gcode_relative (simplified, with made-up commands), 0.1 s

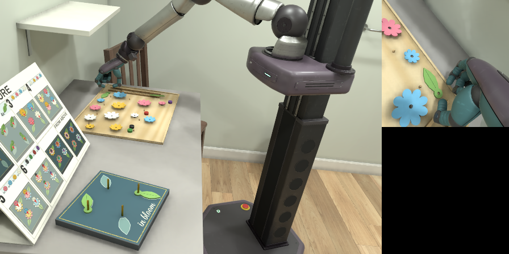R 597 -419 849, 0 0 -100, 100 -1 0, 17, tips 17 24 107, 17 69 108, 6 44 74, -10 41 66, -21 39 60. Base. Camera 743 955 1429, -33 -82 -48, -94 31 11

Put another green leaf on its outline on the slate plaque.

G91 G1 X0.3 Y-0.3 Z-0.4 A0.0 B0.0 C0.0 S17.0
